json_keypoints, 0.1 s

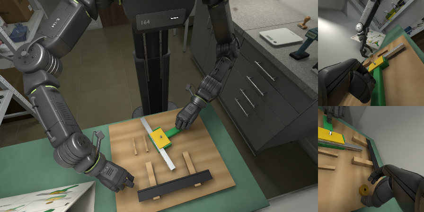R 578 -266 45, 1 0 -100, 63 78 1, 39, tips 13 13 105, 20 65 105, 5 65 106, -8 34 56, -18 32 50. L 442 -21 41, 19 -32 -93, -48 80 -37, 0, tips 18 -37 68, 14 -41 104, 5 -36 62, -9 -34 56, -19 -33 51. Base. Camera 745 -173 613, -60 15 -79, 26 96 -2
{"right": {"points": [577.3, -266.2, 164.8, 559.5, -289.0, 44.6, 596.6, -243.1, 44.9], "thumb": [12.7, 13.4, 104.6], "index": [19.6, 65.2, 105.2], "middle": [5.4, 64.8, 105.5], "ring": [-8.4, 33.7, 55.8], "little": [-18.4, 32.5, 50.4]}, "left": {"points": [419.0, 17.3, 152.3, 437.3, -12.8, 37.1, 446.9, -28.8, 44.6], "thumb": [18.1, -37.1, 67.6], "index": [14.5, -40.7, 103.7], "middle": [4.9, -36.4, 62.4], "ring": [-8.6, -34.2, 55.6], "little": [-19.0, -32.6, 50.5]}, "base": [0.0, 0.0, 0.000]}

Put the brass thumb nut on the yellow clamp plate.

{"right": {"points": [578.1, -266.5, 147.1, 560.5, -289.3, 27.0, 597.1, -243.4, 27.3], "thumb": [13.0, 13.8, 104.9], "index": [19.6, 65.3, 105.3], "middle": [5.4, 64.9, 105.5], "ring": [-8.4, 33.8, 55.9], "little": [-17.9, 32.5, 49.8]}, "left": {"points": [420.6, 15.4, 139.6, 437.9, -12.8, 23.8, 447.5, -28.8, 30.9], "thumb": [18.5, -37.1, 67.4], "index": [14.5, -37.7, 102.7], "middle": [5.6, -36.2, 62.0], "ring": [-8.7, -34.1, 55.8], "little": [-18.2, -32.6, 51.1]}, "base": [0.0, 0.1, 0.000]}
